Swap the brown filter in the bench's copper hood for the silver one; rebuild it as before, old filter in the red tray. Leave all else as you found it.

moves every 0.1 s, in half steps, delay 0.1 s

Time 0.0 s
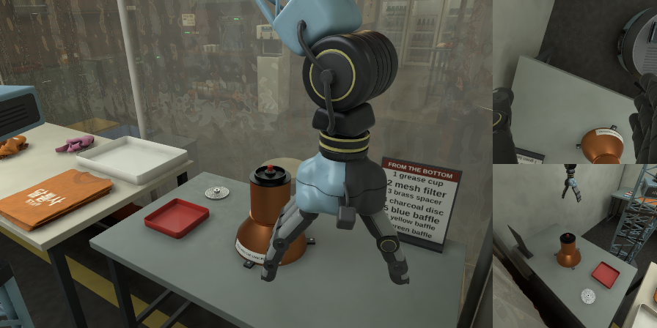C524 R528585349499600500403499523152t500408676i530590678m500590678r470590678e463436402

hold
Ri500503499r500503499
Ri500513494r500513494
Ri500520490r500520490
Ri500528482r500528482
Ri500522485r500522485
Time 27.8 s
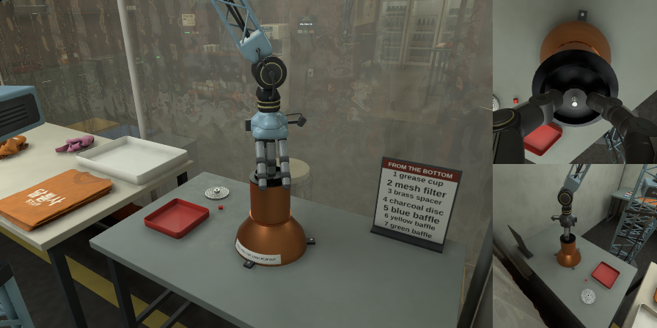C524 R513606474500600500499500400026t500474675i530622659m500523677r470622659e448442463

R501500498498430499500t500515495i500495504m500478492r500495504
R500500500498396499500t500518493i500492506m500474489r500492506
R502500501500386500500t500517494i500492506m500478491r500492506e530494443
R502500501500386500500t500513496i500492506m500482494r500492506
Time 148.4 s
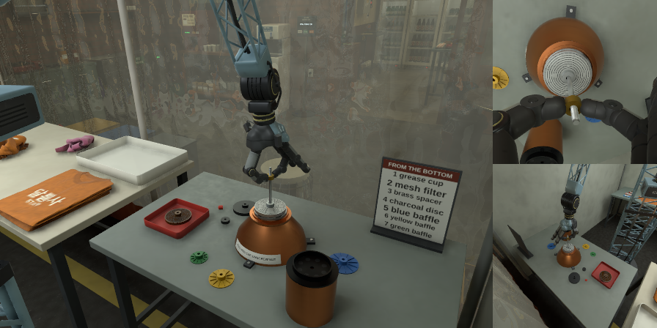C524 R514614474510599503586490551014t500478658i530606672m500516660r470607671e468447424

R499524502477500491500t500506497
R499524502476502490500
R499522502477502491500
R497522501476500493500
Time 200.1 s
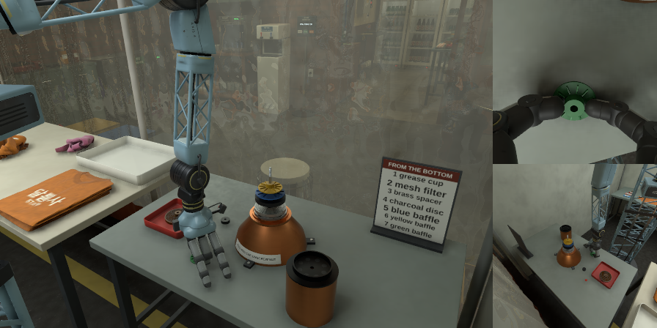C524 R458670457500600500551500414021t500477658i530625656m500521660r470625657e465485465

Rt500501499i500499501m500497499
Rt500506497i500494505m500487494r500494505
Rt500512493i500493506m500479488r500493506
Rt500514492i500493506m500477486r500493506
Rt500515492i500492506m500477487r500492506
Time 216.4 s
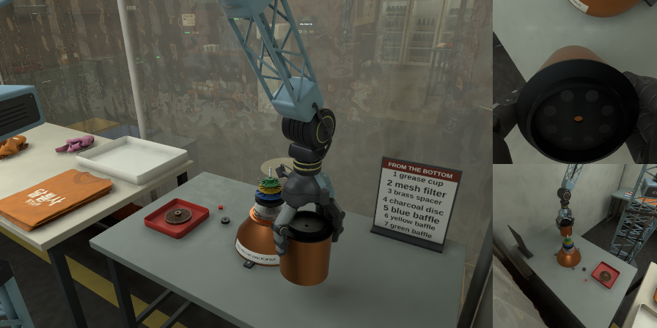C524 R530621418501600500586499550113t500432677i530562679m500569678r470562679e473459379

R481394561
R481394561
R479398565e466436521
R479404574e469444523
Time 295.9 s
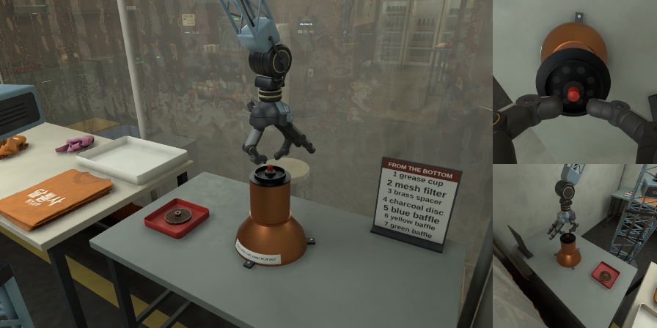C524 R514598474500600500586500551027t500474658i530624657m500524660r470625657e458435434

R500454500
R500470500
R498486499
hold
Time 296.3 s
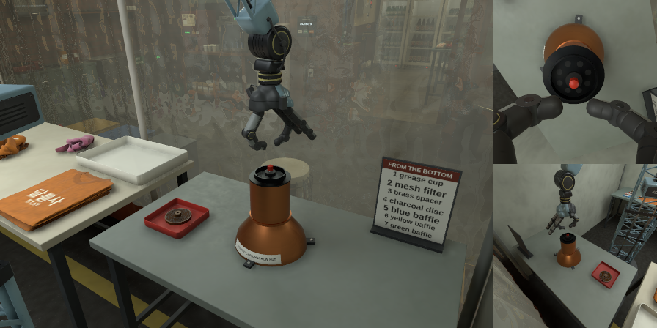C524 R514588474500600500586500551027t500474658i530624657m500524660r470625657e454429432

hold
hold
hold
hold
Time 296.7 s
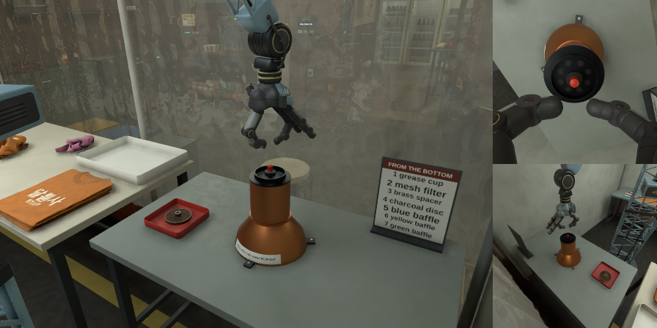C524 R514587474500600500586500551027t500474658i530624657m500524660r470625657e454429432

R500500500
hold
hold
hold
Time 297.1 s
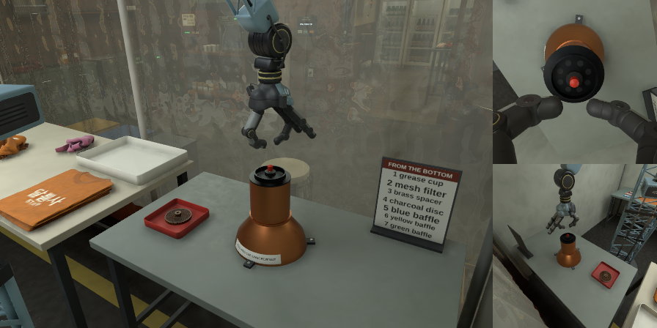C524 R514588474499600500586500551027t500474658i530624657m500524660r470625657e454429432

done
